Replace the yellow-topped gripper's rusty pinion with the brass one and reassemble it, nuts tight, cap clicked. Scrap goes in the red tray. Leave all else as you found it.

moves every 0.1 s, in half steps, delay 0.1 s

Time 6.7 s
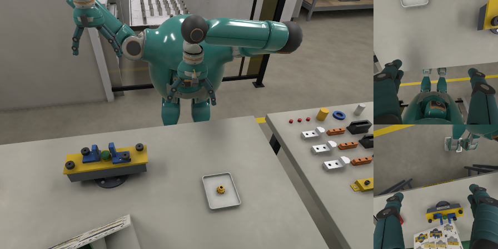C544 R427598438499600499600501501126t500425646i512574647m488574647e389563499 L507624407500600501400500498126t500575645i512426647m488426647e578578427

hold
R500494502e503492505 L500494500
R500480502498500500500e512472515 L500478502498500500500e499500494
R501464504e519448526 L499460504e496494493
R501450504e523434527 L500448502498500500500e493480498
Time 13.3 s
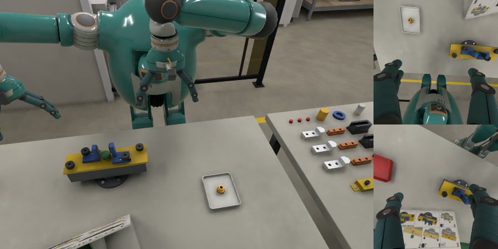C544 R394616368506600502581494559126t500425646i512574647m488574647e343572424 L490599377500600501402500480126t500575645i512426647m488426647e551561415

R527512488497486508500e520500471
R519506491498490506500
R510502495
hold
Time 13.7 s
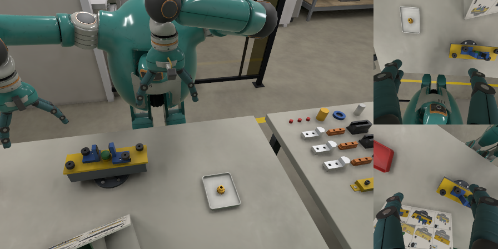C544 R399618365500600500575500566126t500425646i512574647m488574647e347572417 L490599377500600501402500480126t500575645i512426647m488426647e551561415

hold
R510498503t500501500i500499500m500499500 L519500517500496500500e525484514
R524502504t500510500i500490500m500490500 L543500535500492500500e552478528
R549528511t500512500i500488500m500488500 L568498553500486500500e577488541
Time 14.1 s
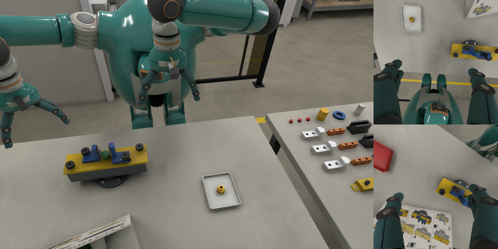C544 R401618365500600500575500566126t500426646i512573647m488573647e348572417 L492599380500600501402500478126t500575645i512426647m488426647e553559416

R571554515t500511499i500489499m500489499 L585498566500482500500e592496552
R581572516t500508499i500490499m500490499 L593502574500480500500e599498565
R577572515t500506500i500489500m500489500 L598502577500480500500
R559558512498498500500t500506500i500488500m500488500 L598498579500480500500
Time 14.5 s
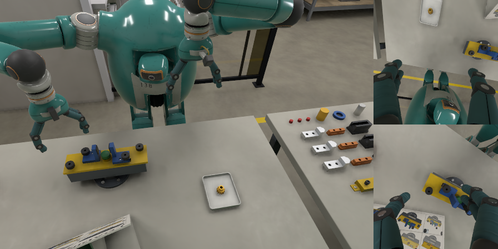C544 R416630368500600500575500566100t500440645i512557646m488557646e352577410 L511599394500600500406500466126t500575645i512426647m488426647e572558427

R535548510t500506500i500488500m500488500 L598502579502478500500
R516526503t500507500i500488500m500488500 L598500579502478500500
Rt500508500i500488500m500488500 L596500578502480500500
R500500500t500509500i500488500m500488500 L587500570502482500500
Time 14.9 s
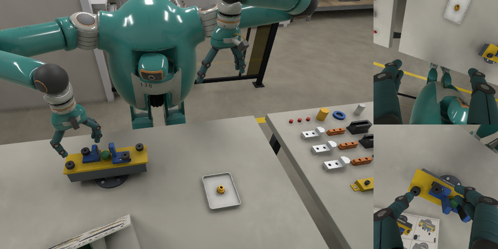C544 R423638370500600500574500567078t500448646i512542647m488542647e357581404 L532599411499600499413499451126t500575645i512426647m488426647e591559448

Rt500509500i500488500m500488500 L576500561502484500500
Rt500509500i500488500m500488500 L557500548502488498500
Rt500509500i500495500m500495500 L540500533502492498500
Rt500512500i500495500m500495500 L521500517
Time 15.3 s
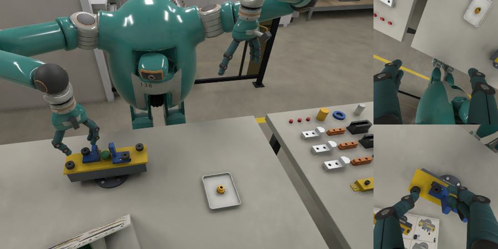C544 R423638370500600500574500567053t500459646i512529647m488529647e357581405 L546599424500600500418500442126t500575645i512426647m488426647e600561469

Rt500512500i500497500m500497500 L508500503500498500500
Rt500505500i500499500m500499500
Rt500507498i500492498m500492498
R500502500t500504500i500499500m500499500
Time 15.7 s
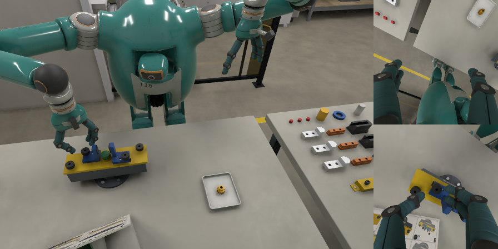C544 R423638370500600500574500567039t500470646i512526647m488526647e357581405 L548599425500600500419500441126t500575645i512426647m488426647e601561473

R500516500500502500500t500510498i500494499m500494499
R500530500t500501501i500502501m500502501
R500534500
R500528500t500502501i500497501m500497501
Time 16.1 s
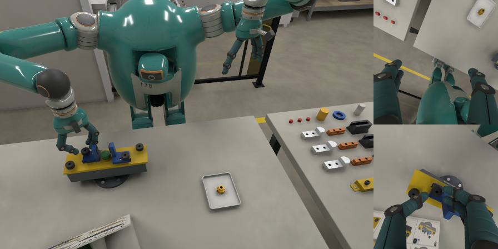C544 R423643370500600500575500566029t500476645i512522646m488522646e357583404 L548599425500600500419500441126t500575645i512426647m488426647e601561473

R500518500t500504500
Rt500505500i500495500m500495500
Rt500505500i500496500m500496500
Rt500506498i500495498m500495498
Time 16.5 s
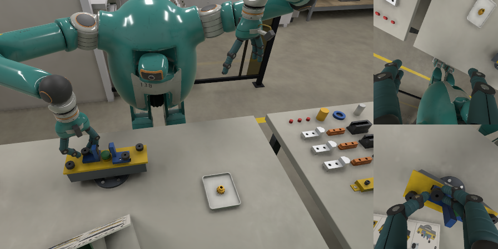C544 R423646370500600500575500566022t500480645i512519647m488519647e356584404 L548599425500600500419500441126t500575645i512426647m488426647e601561473

Rt500514494i500488495m500488495
R500500500500496500500i500489496m500489496
R500498500500474500500t500513494m500489496
R500498500500446500500t500516493i500487495m500487495e502494500
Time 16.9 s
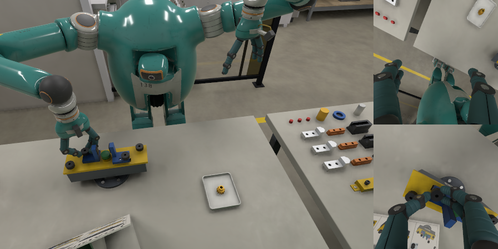C544 R423646370500600500572500569017t500483644i512517646m488517646e356584404 L548599425500600500419500441126t500575645i512426647m488426647e601561473

R502498500500422500500t500517493i500486495m500486495
R502498500500406500500t500518492i500484494m500485494
R502500500500398500500
R500498500500398500500m500486495
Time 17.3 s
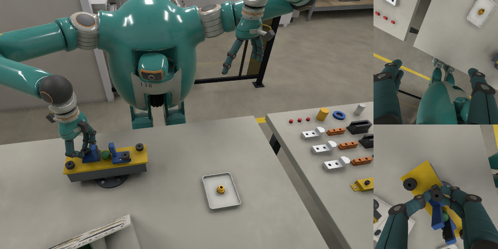C544 R423646370500600500520500598016t500483644i512516646m488516646e357584404 L548599425500600500419500441126t500575645i512426647m488426647e601561473

R500498500500400500500
R502498500500408500500t500514494i500488496m500489496
R502498500500434500500t500505499i500496499m500496499
R500500500500462498500t500499500i500501500m500501500e500494500
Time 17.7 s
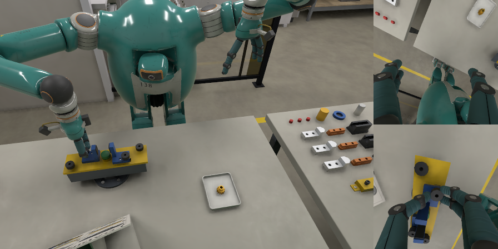C544 R423646370500600500453500588016t500483644i512516646m488516646e357585404 L548599425500600500419500441126t500575645i512426647m488426647e601561473

R500500500500484500500t500498500i500502500m500502500 Le498496502
R500500500500500500500t500497500i500503500m500503500
R500498500500524500500t500496500i500504500m500504500
R498500500500548500500t500495500i500506500m500506500
